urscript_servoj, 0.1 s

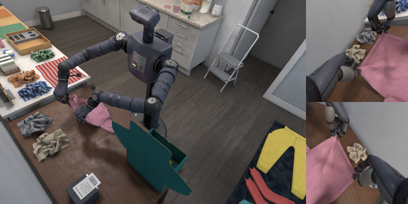R joints 52 40 -45 96 62 -72 6, 595 -171 144, -4 5 -100, 82 57 0, 0, tips 17 40 124, 22 52 126, 8 52 126, -13 47 122, -28 49 109. L joints 87 29 -97 95 62 -54 50, 589 23 143, -3 -4 -100, -89 46 1, 0, tips 17 -49 122, 20 -64 125, 5 -45 124, -13 -51 122, -28 -53 110. Torso joints 697. Base. Camera 877 757 1057, -56 -43 -71, -69 72 11
servoj([0.9095, 0.7026, -0.7913, 1.6728, 1.0840, -1.2501, 0.1048]) # right
rq_move(255) # right
set_thumb([0.017, 0.040, 0.124]) # right
set_index([0.022, 0.052, 0.126]) # right
set_middle([0.008, 0.052, 0.126]) # right
set_ring([-0.013, 0.047, 0.122]) # right
set_little([-0.028, 0.049, 0.109]) # right
servoj([1.5219, 0.5025, -1.6854, 1.6569, 1.0757, -0.9385, 0.8745]) # left
rq_move(255) # left
set_thumb([0.017, -0.049, 0.122]) # left
set_index([0.020, -0.064, 0.125]) # left
set_middle([0.005, -0.045, 0.124]) # left
set_ring([-0.013, -0.051, 0.122]) # left
set_little([-0.028, -0.053, 0.110]) # left
set_torso([0.697])
set_base([0.000, 0.000, 0.0000])

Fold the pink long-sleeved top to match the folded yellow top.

servoj([0.8996, 0.6619, -0.8061, 1.5816, 1.0503, -1.1948, 0.0712]) # right
rq_move(254) # right
set_thumb([0.021, 0.079, 0.100]) # right
set_index([0.019, 0.027, 0.113]) # right
set_middle([0.005, 0.039, 0.118]) # right
set_little([-0.028, 0.050, 0.109]) # right
servoj([1.4792, 0.4727, -1.6907, 1.5561, 1.0774, -0.8721, 0.7988]) # left
set_thumb([0.021, -0.083, 0.100]) # left
set_index([0.020, -0.042, 0.116]) # left
set_middle([0.005, -0.037, 0.119]) # left
